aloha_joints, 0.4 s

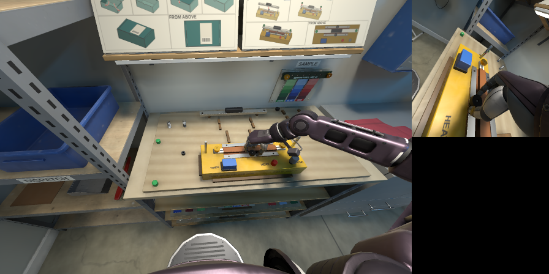R joints 84 74 -94 115 102 -48 -31, 424 -208 103, 1 0 -100, 42 91 0, 16, tips 14 18 104, 13 57 105, 6 38 59, -8 35 52, -18 34 46. Torso joints 684. Base. Camera 128 -8 543, 66 -4 -75, -7 -100 0
[1.460, 1.290, -1.636, 2.014, 1.785, -0.845, -0.544, 0.20, 0.014, 0.018, 0.104, 0.013, 0.057, 0.105, 0.006, 0.038, 0.059, -0.008, 0.035, 0.052, -0.018, 0.034, 0.046, 0.684, 0.000, 0.000, 0.000]

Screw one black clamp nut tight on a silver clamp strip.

[1.461, 1.290, -1.636, 2.014, 1.784, -0.844, -0.544, 0.08, -0.002, 0.026, 0.105, 0.027, 0.049, 0.106, 0.006, 0.038, 0.058, -0.008, 0.035, 0.051, -0.018, 0.034, 0.046, 0.684, 0.000, 0.000, 0.000]
